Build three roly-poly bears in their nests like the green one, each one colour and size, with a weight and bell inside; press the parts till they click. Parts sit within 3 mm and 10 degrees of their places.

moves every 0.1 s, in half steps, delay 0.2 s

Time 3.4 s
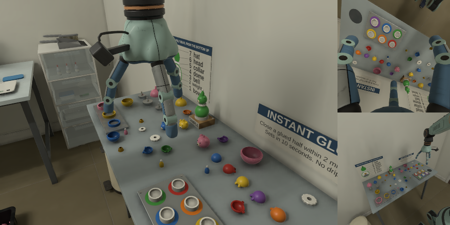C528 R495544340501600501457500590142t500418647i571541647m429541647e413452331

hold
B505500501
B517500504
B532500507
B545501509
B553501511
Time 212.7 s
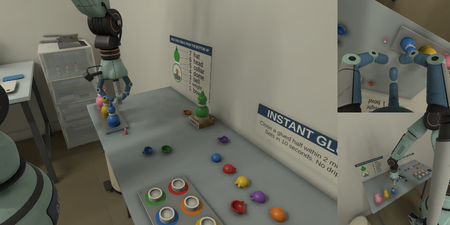C528 R457583418499600500455499589024t500480632i517510633m482510633e434452368

R509572489
R501566496
R500548500500500500500
R500528502
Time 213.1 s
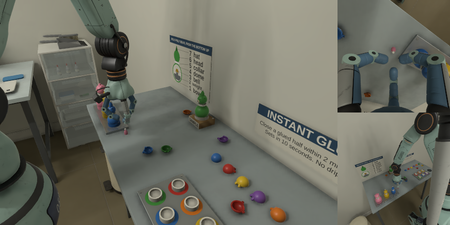C528 R459598415500600500452500588024t500480632i517510633m482510633e441459377

R500512500
hold
hold
R500500500
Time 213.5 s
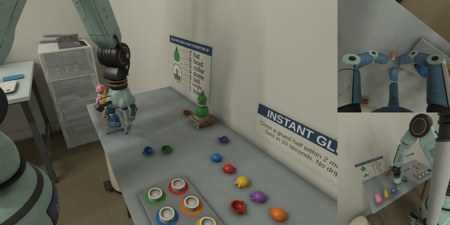C528 R459601415500600500452500588024t500480632i517510633m482510633e443461379

R500502500
R500506502
R500512502
R500520500
R502524500t500501500m501500500
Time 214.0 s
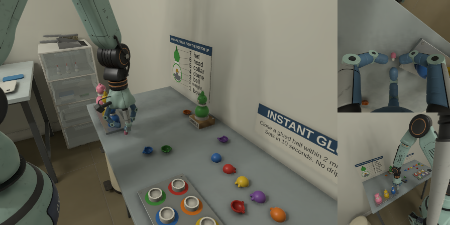C528 R459602416500600500452500588024t500480632i517510633m482510633e443462380

R500522500t500503499i496498498m504498498
R500518500t500503500i498499500m503498500
Rt500503499i496497498m504497498
Rt500499501i501500501m500500501
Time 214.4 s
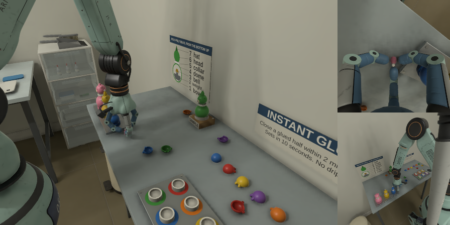C528 R459607416500600500452500588019t500482632i515509632m485509632e445465384

R500500500t500502499i496498498m504498498
Rt500503501i497499501m503498501
Rt500504501m504498501
Rt500504500i497498501m503498501
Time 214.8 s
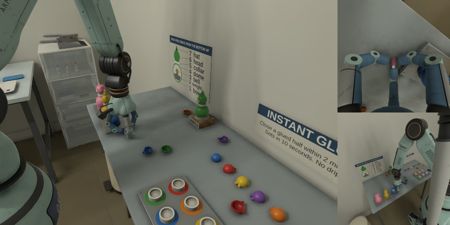C528 R459607416500600500452500588012t500485632i512507632m488507632e446465384

Rt500505500i496498501m504498500
Rt500502500i496498500m501500500
Rt500502498i496498497m504498497
Rt500506495i492495493m509495493
